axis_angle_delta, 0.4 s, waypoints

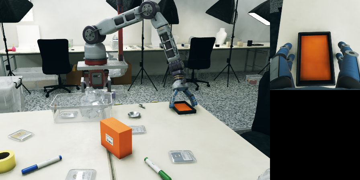R 721 489 33, 56 -1 -83, 0 -100 1, 126, tips 18 -72 147, 18 72 147, -18 72 147, -18 -72 147. Camera 1871 -37 512, -93 19 -30, 20 98 0

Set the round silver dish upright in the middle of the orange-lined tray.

position: 0.6 -4.6 6.0; rotation: 0.05 -0.96 -0.26 0.7; gripper: 10.5; thumb: 0.0 1.3 0.0; index: 0.0 -1.3 0.0; middle: 0.0 -1.3 0.0; ring: 0.0 1.4 0.0
